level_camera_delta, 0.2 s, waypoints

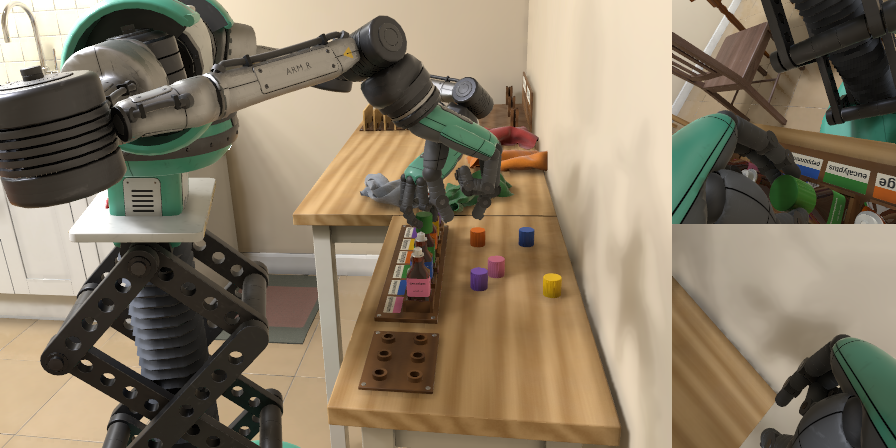R 133 271 738, 0 100 1, 100 0 10, 11, tips 15 29 124, 15 65 126, 6 44 74, -10 40 66, -21 39 60. L 126 410 1087, 0 100 -1, 83 0 56, 23, tips 15 -26 125, 24 -63 126, 6 -64 125, -10 -41 61, -21 -40 56. Camera 524, -2 35 93, 100 7 0

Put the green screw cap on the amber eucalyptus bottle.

R500500500500500500499t500500500i499500499m500500500r500500500l500500500 L500500500501506501501t500501500i500499500m500499500r500500500l500500500
